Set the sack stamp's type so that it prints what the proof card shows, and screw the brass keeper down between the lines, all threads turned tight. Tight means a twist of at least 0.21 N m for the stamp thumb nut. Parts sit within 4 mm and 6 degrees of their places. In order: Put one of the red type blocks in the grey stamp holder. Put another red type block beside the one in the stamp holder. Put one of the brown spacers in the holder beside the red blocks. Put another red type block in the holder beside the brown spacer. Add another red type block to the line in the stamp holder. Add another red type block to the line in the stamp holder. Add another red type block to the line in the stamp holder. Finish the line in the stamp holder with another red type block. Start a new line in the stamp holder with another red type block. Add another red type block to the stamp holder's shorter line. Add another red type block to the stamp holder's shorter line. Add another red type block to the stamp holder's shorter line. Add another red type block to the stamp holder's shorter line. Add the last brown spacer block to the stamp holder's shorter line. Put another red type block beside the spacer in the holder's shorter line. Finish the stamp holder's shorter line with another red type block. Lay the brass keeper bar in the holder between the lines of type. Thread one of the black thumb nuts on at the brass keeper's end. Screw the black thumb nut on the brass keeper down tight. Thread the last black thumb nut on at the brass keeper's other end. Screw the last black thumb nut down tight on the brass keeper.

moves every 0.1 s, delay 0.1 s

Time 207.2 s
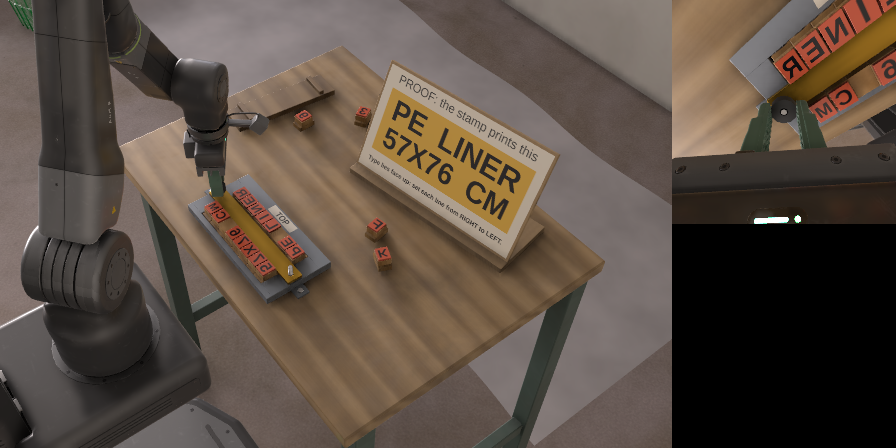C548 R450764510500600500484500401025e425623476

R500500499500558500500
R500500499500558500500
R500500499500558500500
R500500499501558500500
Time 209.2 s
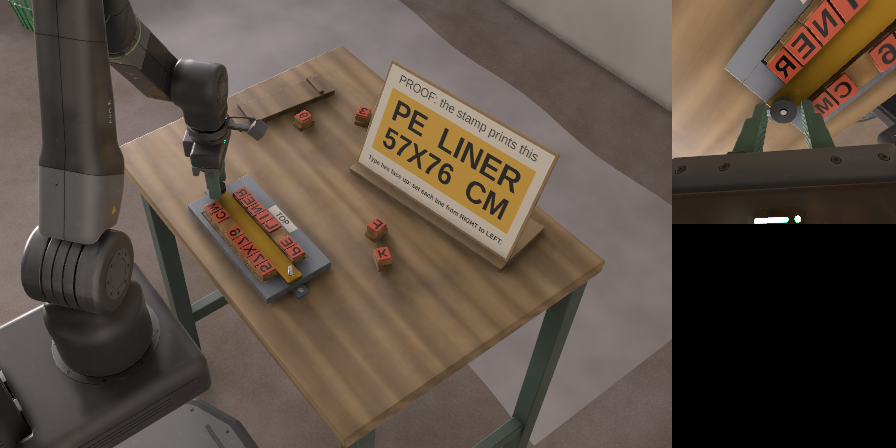C548 R449765510500600500514500401035e425624476

R500500499500442500500
R500500499500442500500
R500500499500441500500
R500499499500441500500
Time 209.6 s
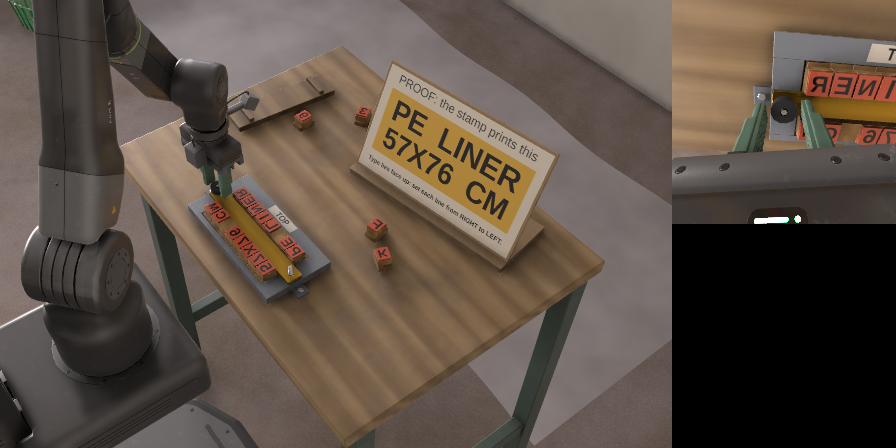C548 R449765510500600500580500440035e425624476

R500499499500442500500
R500500499500442500500
R500500499500442500500
R500500500500442500500
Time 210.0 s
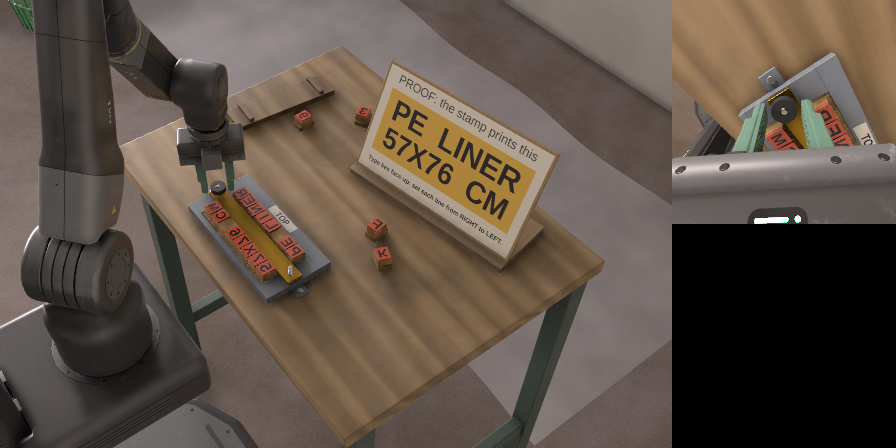C548 R449765510500600500593500536035e425624476

R500499500501442500500
R500499499501442500500
R501499499500442499500
R501500499500442499500
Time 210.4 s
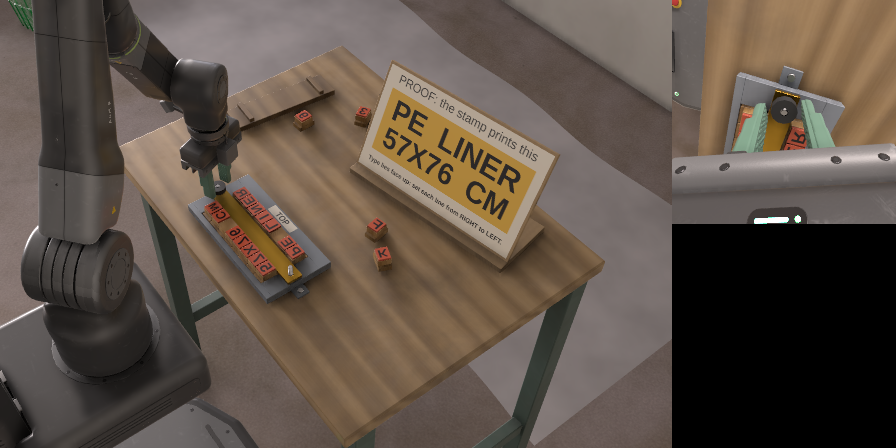C548 R450765510500600500531500595035e425624476

R500500499500442500500
R500500499500442500500
R500500499500442500500
R500499499500441500500
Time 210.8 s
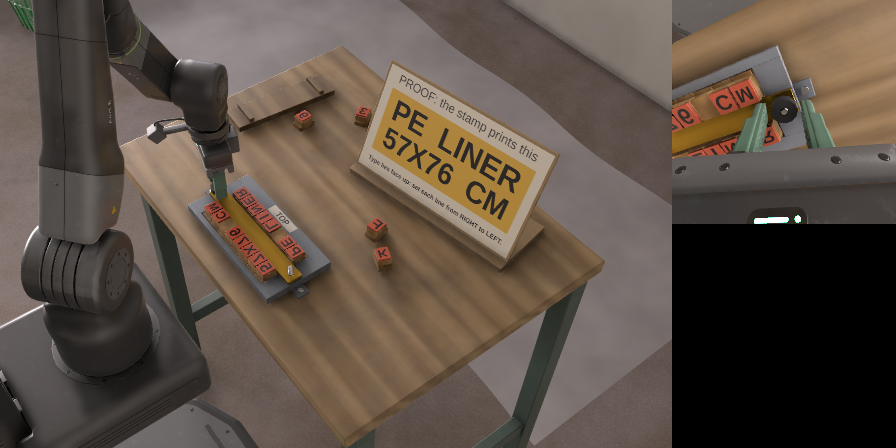C548 R450765510500600500445500584035e425624476

R500499499500446500480
R500500499500467500500
R500500500500488500500
hold
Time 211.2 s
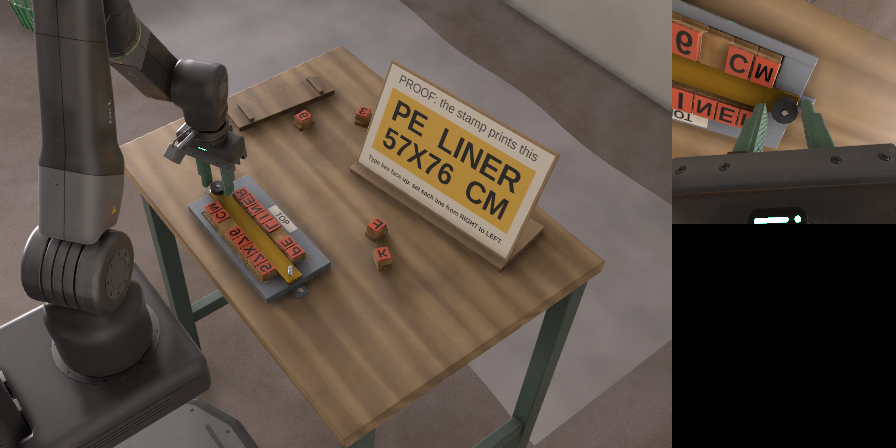C548 R450765510500600500410500544027e425624476

R500499499
hold
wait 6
R501499498501524500500
R501499498500547500500
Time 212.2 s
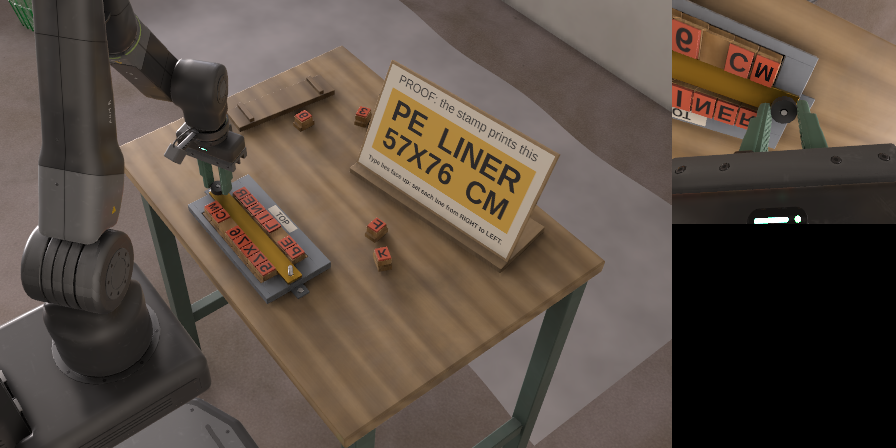C548 R450765510500600500413500549027e425624476

R500499498500553500500
R500499499500554500500
R500499499500555500500
R500499499500554500500
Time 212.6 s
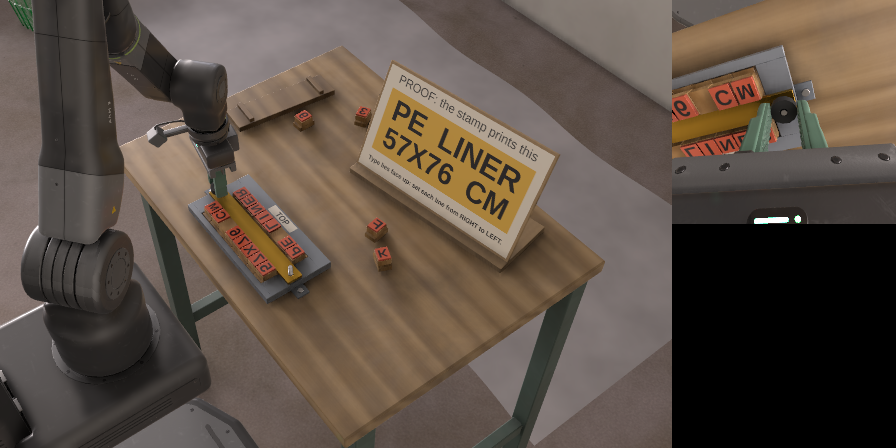C548 R450765510500600500476500597027e425624476

R500499499500554500500
R501499498500554500500
R501499499500554501500
R500499499500554500500
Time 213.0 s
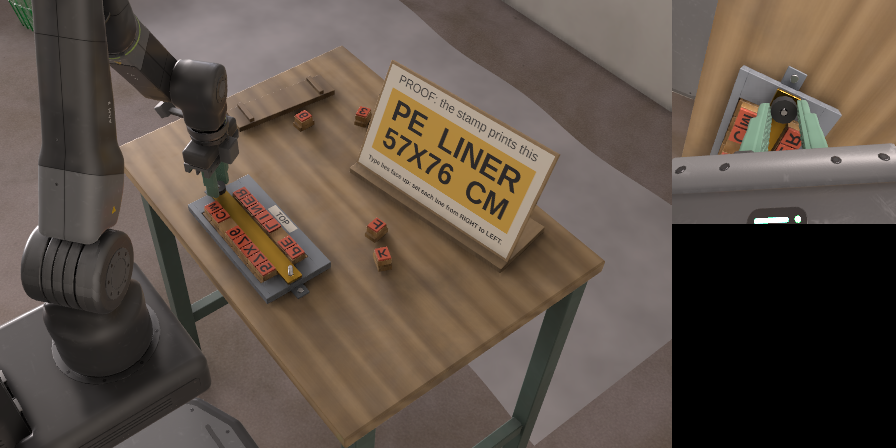C548 R450765510500600500555500583027e425624476

R500499499500554500500
R500499499500555500500
R501499499500555500500
R501499499500554500500
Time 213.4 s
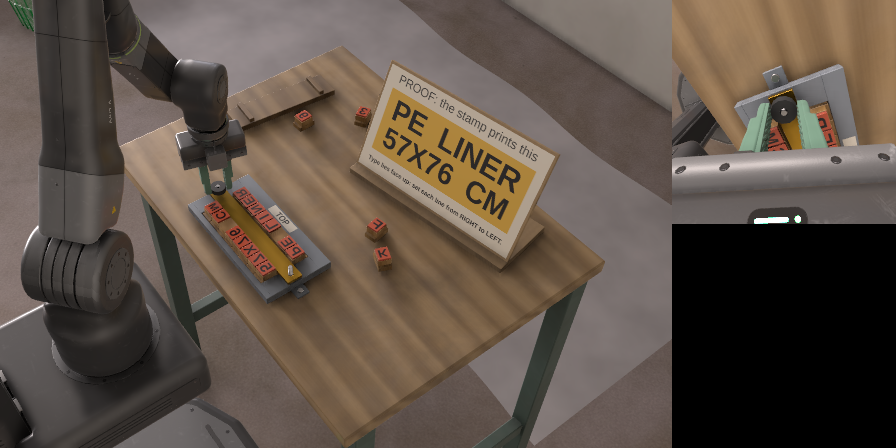C548 R450765510500600500599500514027e425624476

R501499499500554500500
R500499499501554500500
R500499499500554500500
R501499499500554500500
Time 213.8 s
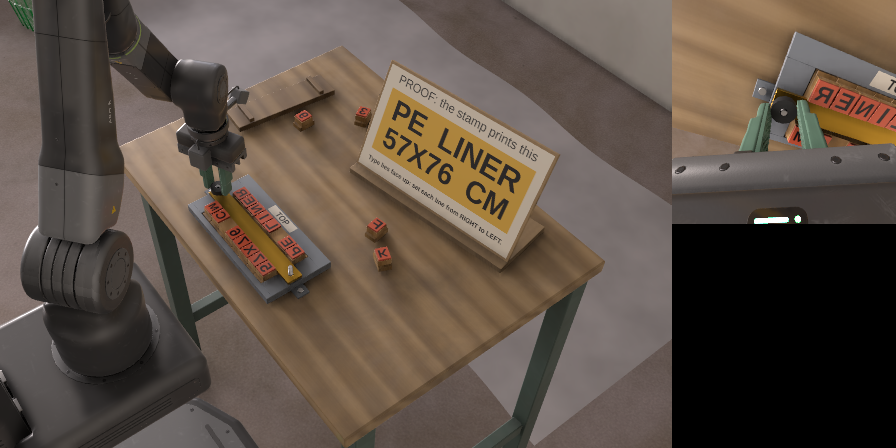C548 R449765510500600500577500437027e425624477

R501499499500554500500
R501499499500554500500
R501499499501554500500
R501499499501554500500
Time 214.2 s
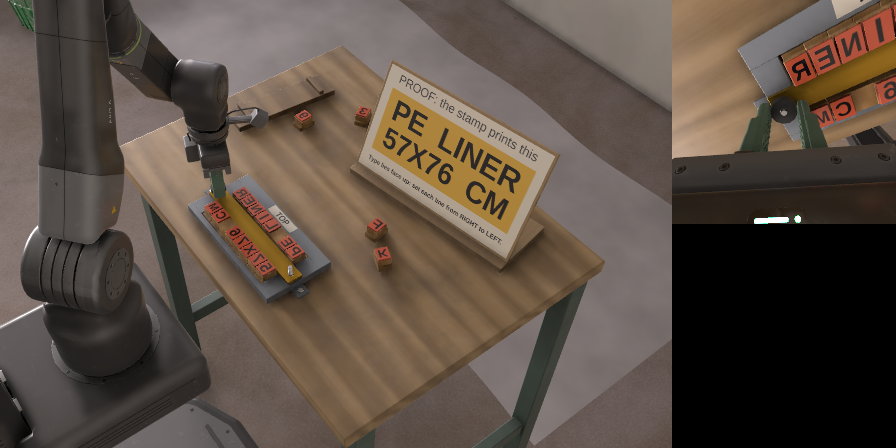C548 R449765510500600500505500400027e425624476

R501499499500554500500
R501499499500554500500
R501499499500554500500
R501499499500554500500
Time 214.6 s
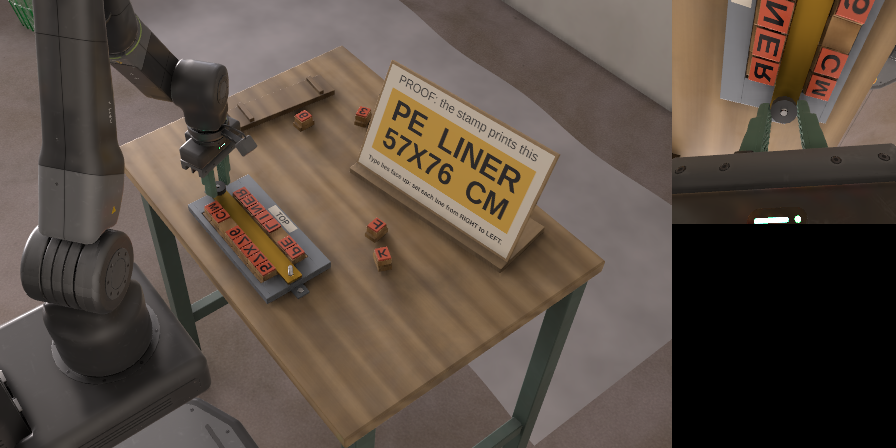C548 R449765510500600500430500429027e425624477

R501499499500555500500
R501499498500551500510
R501499498500531500508
hold
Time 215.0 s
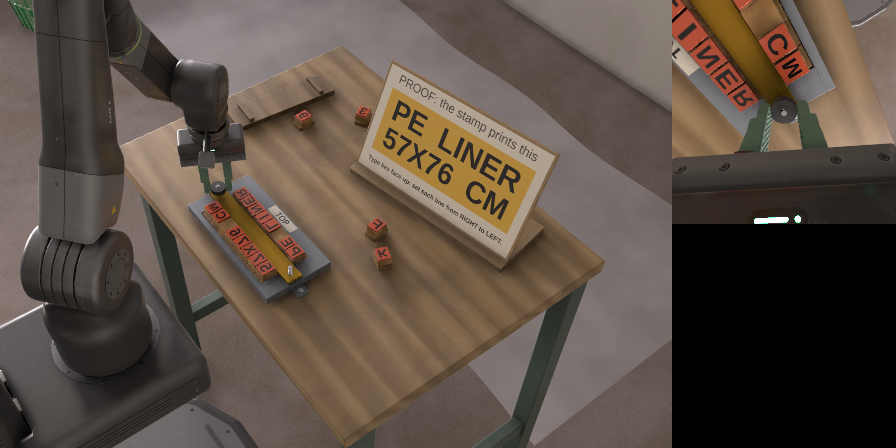C548 R450765510500600500400500497027e425624476

hold
R500499499500500500500
R500499499
R500499499500496500500
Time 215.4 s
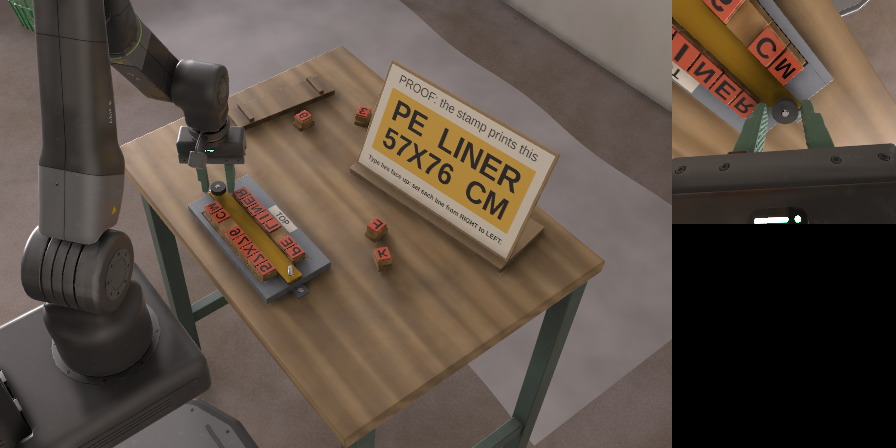C548 R450765510500600500400500501035e425624476

R500500499500475500500
R500500500500452500500
R500499500500443500500
R500499499501442500500
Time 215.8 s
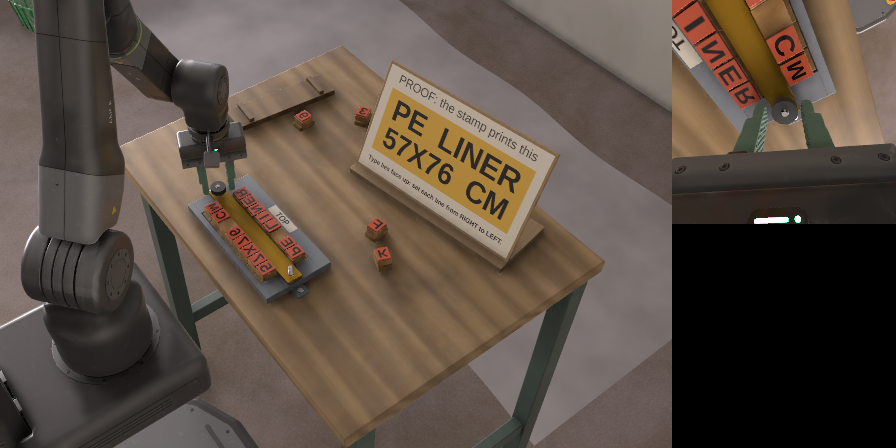C548 R450765510500600500411500454035e425624476

R500500499501442500500
R500500499500442500500
R500500499500442500500
R500499499500442500500
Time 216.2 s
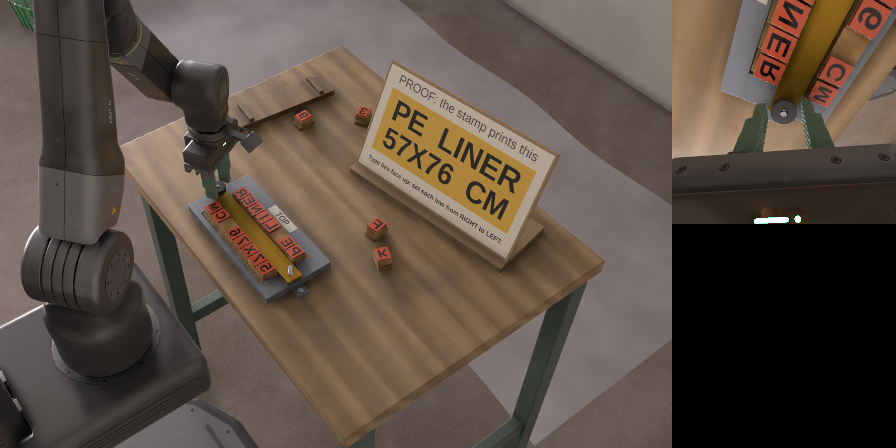C548 R450765510500600500480500402035e425624476

R500499499500442499500
R500499500500442499500
R500500499500442500500
R500500499500442500500
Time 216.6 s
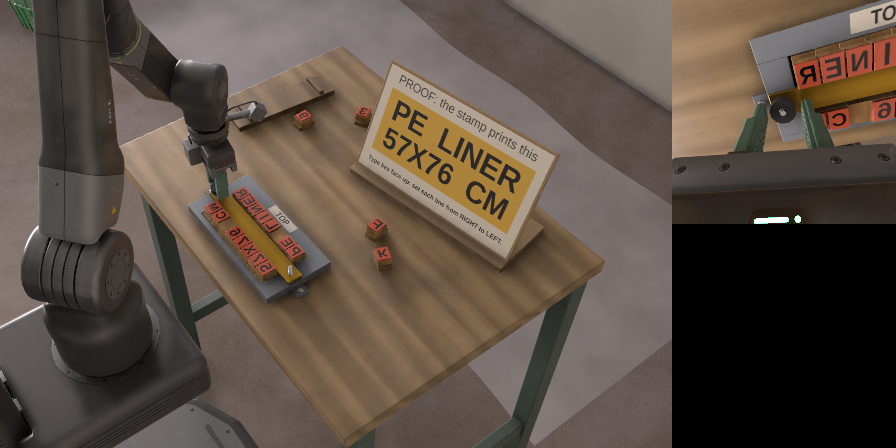C548 R450765510500600500564500423035e425624476

R500500499500441500500
R500499499500441500500
R500499499500442500500
R500499500500442500500
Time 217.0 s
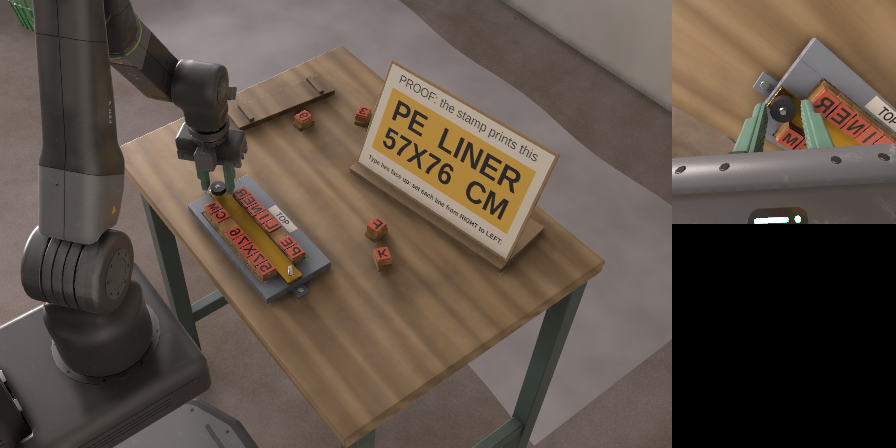C548 R450765510500600500600500502035e425624476

R500500500500442499500
R500500499500442499500
R500500499500442500500
R500499499500442500500
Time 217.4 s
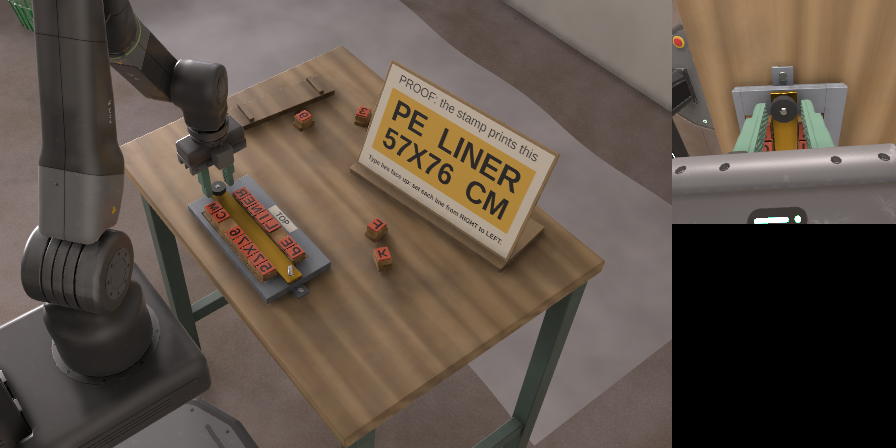C548 R450765510500600500561500579035e425624476

R500499499500442500500
R500500499500442500500
R500500499500442500500
R500499499500442500500
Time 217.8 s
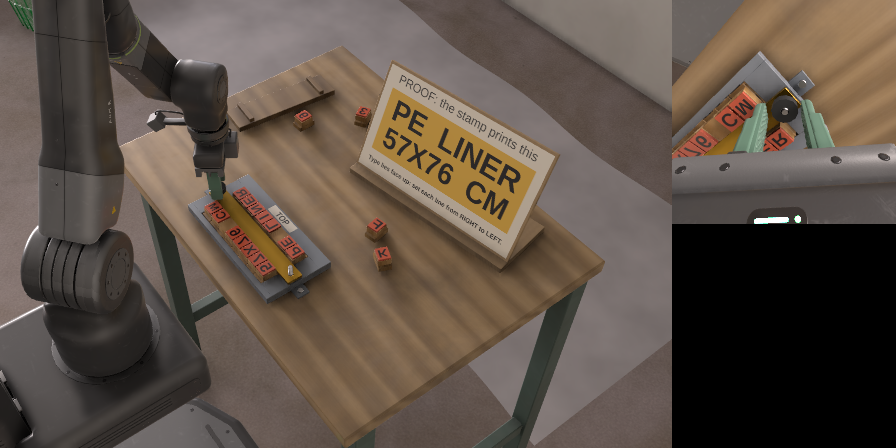C548 R450765510500600500476500597035e425624476

R500499499501442500500
R500500500501446500481
R500500499500466500500
hold
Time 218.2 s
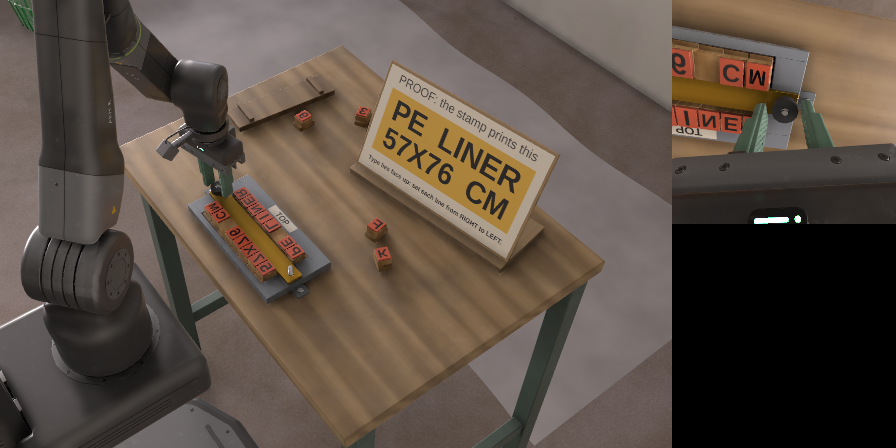C548 R450765510500600501413500549035e425624476

hold
R501499499500500500500
hold
hold
R501499499500523500500
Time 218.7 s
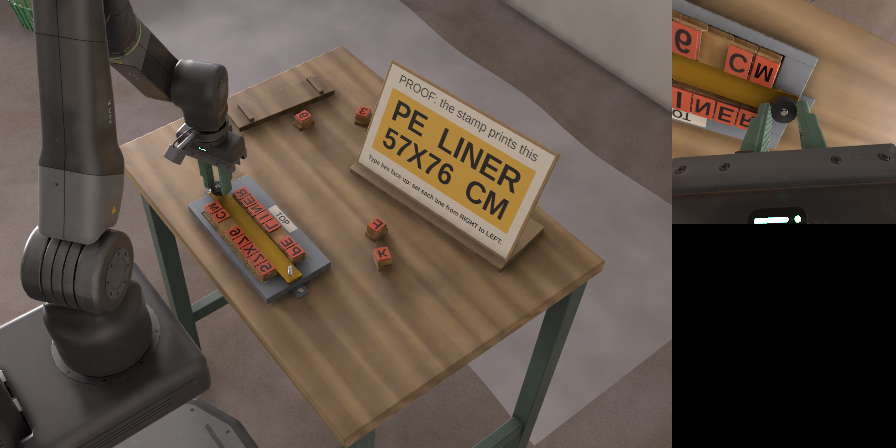C548 R449765510500600501411500545026e425624476

R501499499500547500500
R501499499500555500500
R501499499500555500500
R501499499500555500500
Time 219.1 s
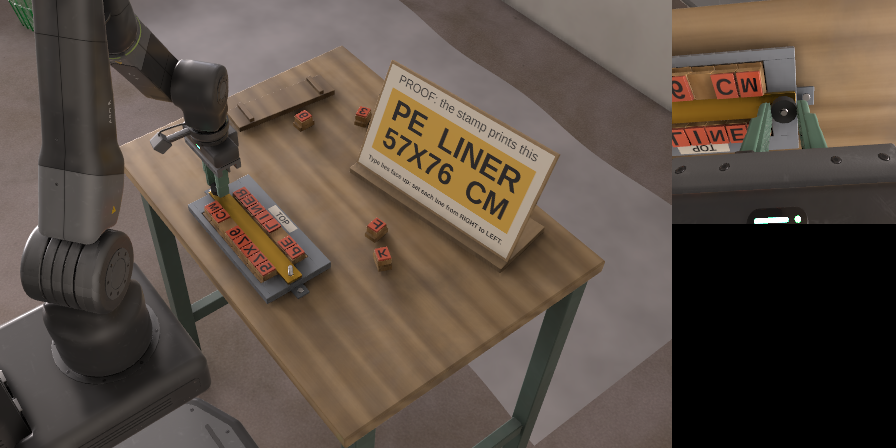C548 R449765510500600501457499590026e425624476

R501499499500555500500
R501499499500555500500
R501499498500555500500
R501499498500555500500
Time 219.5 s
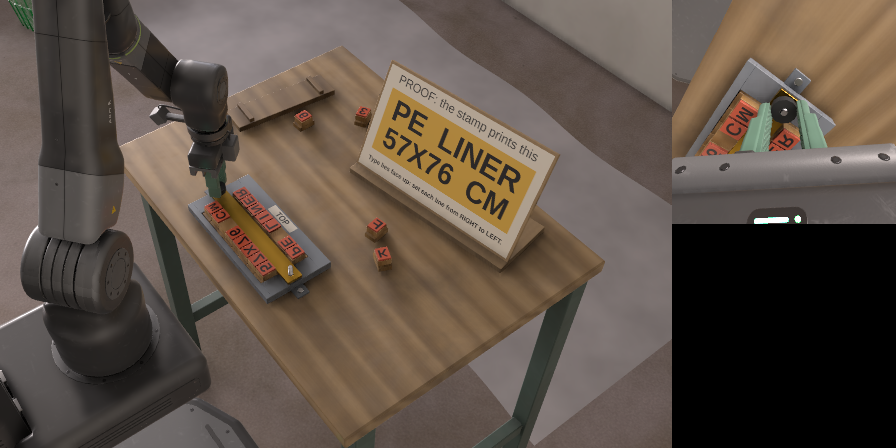C548 R449765510500600501537499593026e425624476

R501499498500555500500
R501499498500555500500
R501499498500556500500
R501499498500556501500
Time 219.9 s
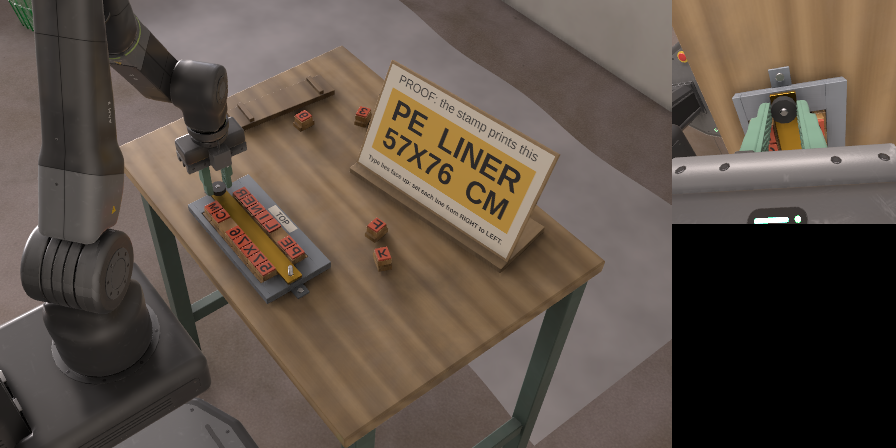C548 R450765510500600501589499545026e425624476

R500499498500555501500
R500499498499555501500
R500499498500555501500
R501499498500555500500
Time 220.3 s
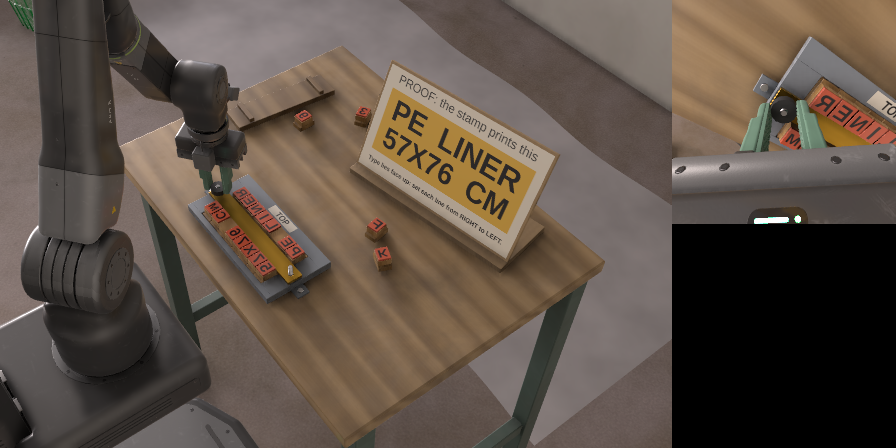C548 R450765510500600500589500454026e425624476

R501499498500555500500
R501499498500555500500
R500499499500555500500
R500499499500555500500
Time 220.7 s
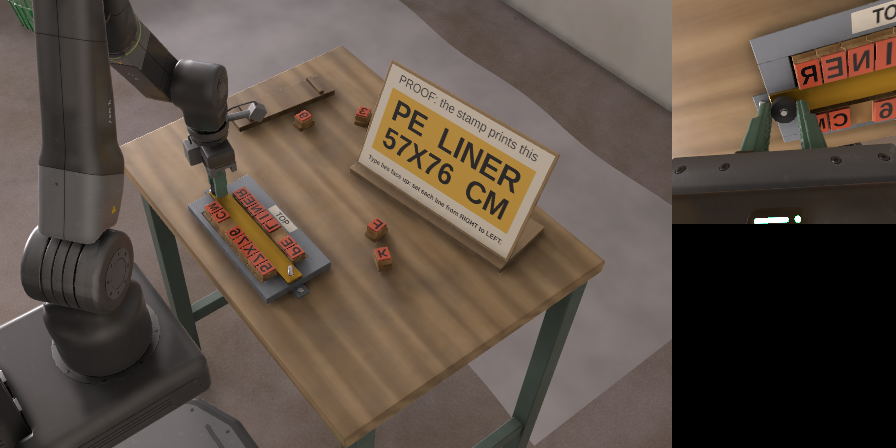C548 R450765510500600500526500403026e425624477

R500499499500555501500
R501499498500554501500
R501499498500554500500
R501499499500554500500
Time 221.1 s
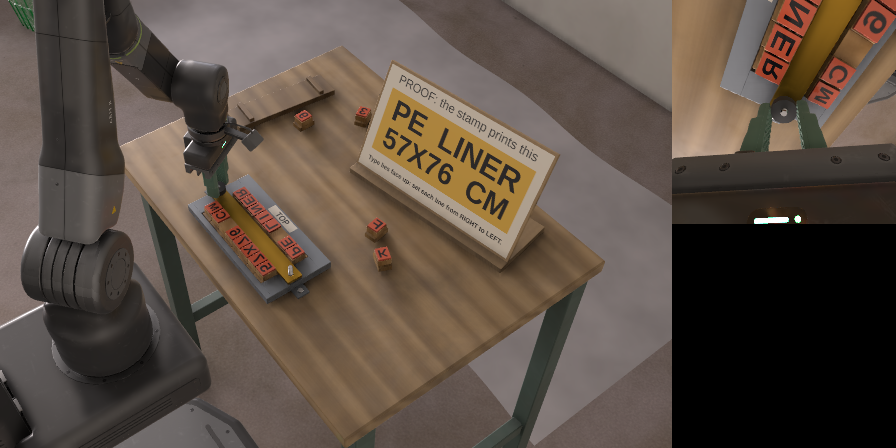C548 R450765510500600501445500416026e425624476

R500499499500554500500
R500500499500554500500
R500500499500550500510
R501499499500531500509
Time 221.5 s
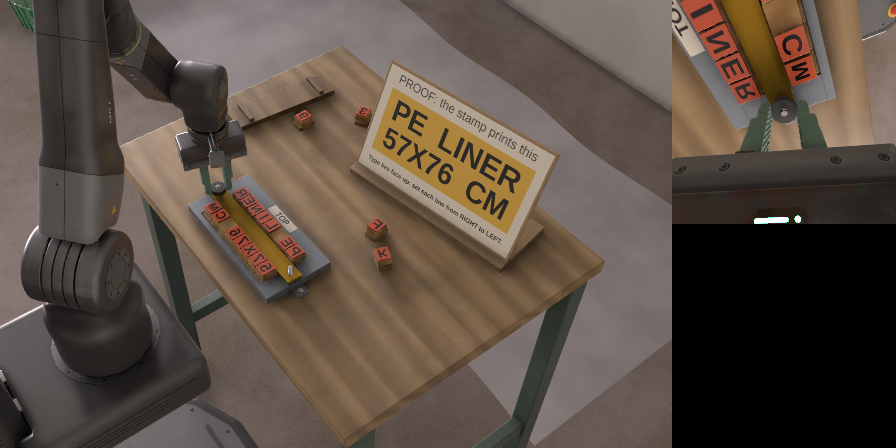C548 R450765510500600501401500483026e425624477

R501499499500511500500
hold
hold
R500500499
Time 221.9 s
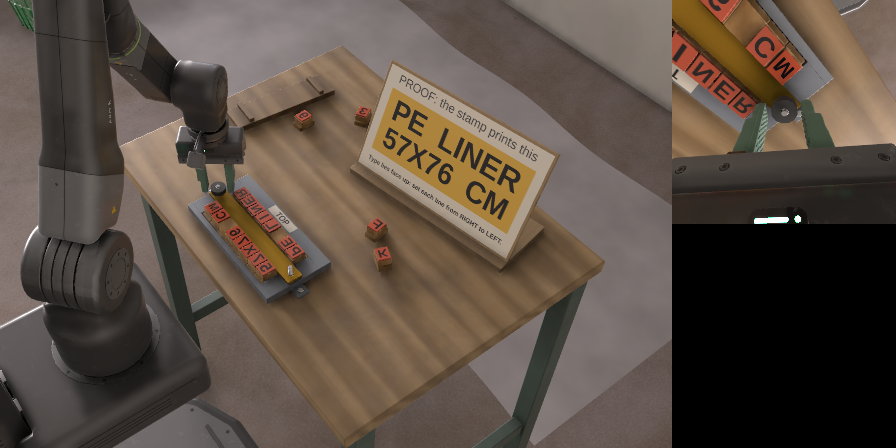C548 R450765510500600501400500502035e425624476

R499500499500496500500
R500500499500475500500
R500499499500453500500
R500499499500444500500
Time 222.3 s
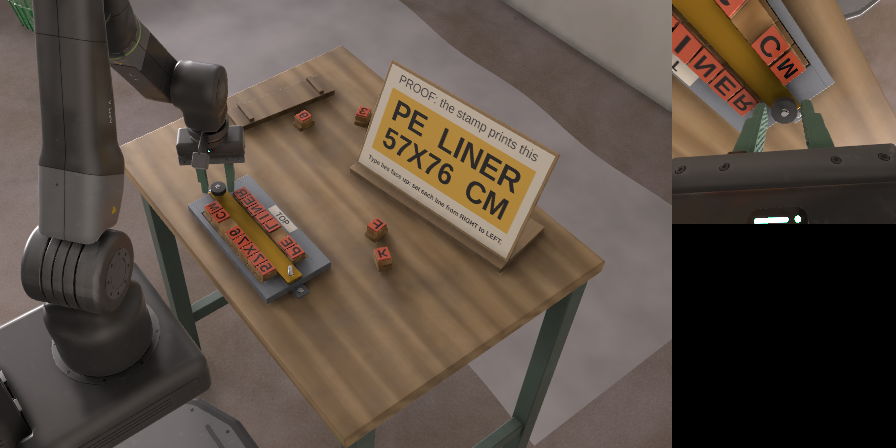C548 R450765510500600501403500475035e425624476

R500499499500442500500
R500500499500441500500
R500500500500441500500
R500499500500442500500
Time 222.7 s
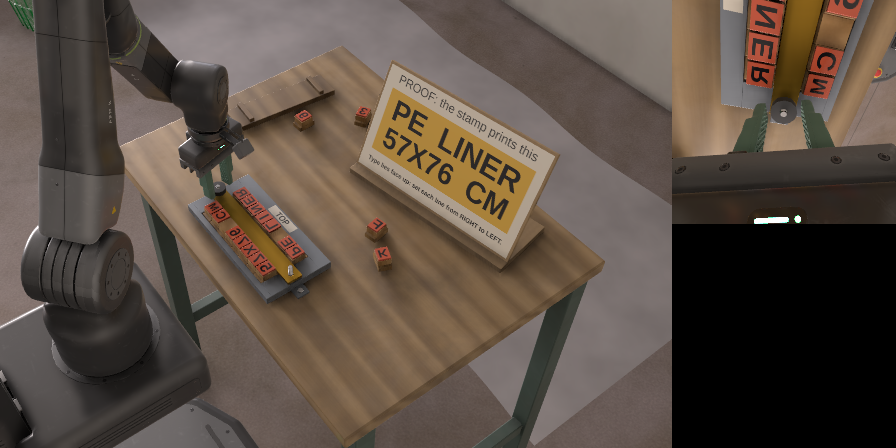C548 R450765510500600501459500409035e425624477

R500499499500442500500
R500500499500442500500
R500500499500442500500
R500499499500442500500
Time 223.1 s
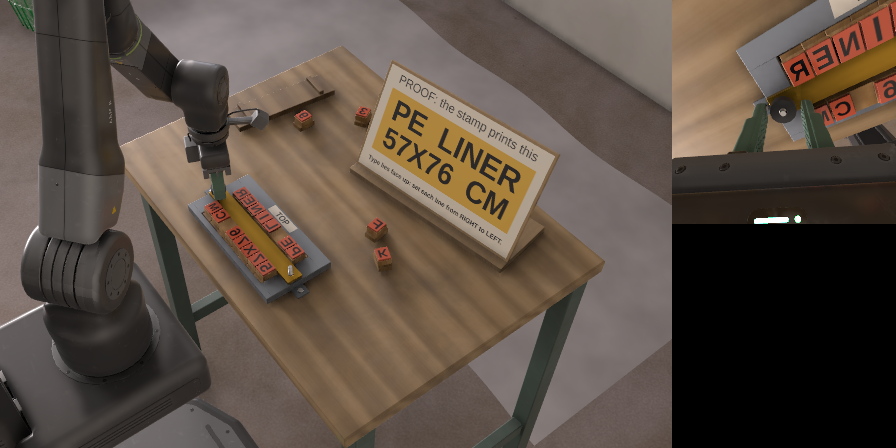C548 R450765510500600500545500411035e425624477

R500499499500442499500
R500499500500442499500
R500499500500442500500
R500500499500442500500
